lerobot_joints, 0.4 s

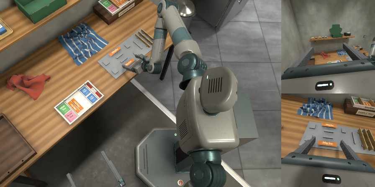R joints 45 80 -115 134 -13 -91 -41, 335 -551 69, 53 -57 -63, -73 -68 0, 109. L joints 37 48 4 133 -85 60 7, 525 196 589, 51 -86 -7, -85 -52 11, 128. Torso joints 880. Base. Camera 409 314 1496, -9 -40 -91, -100 4 8
{"right_j1.pos": 45.0, "right_j2.pos": 79.8, "right_j3.pos": -114.6, "right_j4.pos": 134.5, "right_j5.pos": -13.3, "right_j6.pos": -90.7, "right_j7.pos": -41.1, "right_grip.pos": 85, "left_j1.pos": 37.1, "left_j2.pos": 48.0, "left_j3.pos": 3.7, "left_j4.pos": 133.2, "left_j5.pos": -85.3, "left_j6.pos": 60.3, "left_j7.pos": 6.7, "left_grip.pos": 100, "t1.pos": 879.7, "forward.pos": 0.0, "left.pos": 0.0, "turn_left.pos": 0.0}

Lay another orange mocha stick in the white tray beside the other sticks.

{"right_j1.pos": 43.9, "right_j2.pos": 77.6, "right_j3.pos": -114.3, "right_j4.pos": 129.1, "right_j5.pos": -13.2, "right_j6.pos": -87.7, "right_j7.pos": -39.4, "right_grip.pos": 85, "left_j1.pos": 37.1, "left_j2.pos": 48.0, "left_j3.pos": 3.7, "left_j4.pos": 133.2, "left_j5.pos": -85.3, "left_j6.pos": 60.3, "left_j7.pos": 6.7, "left_grip.pos": 100, "t1.pos": 879.7, "forward.pos": 0.0, "left.pos": 0.0, "turn_left.pos": 0.0}
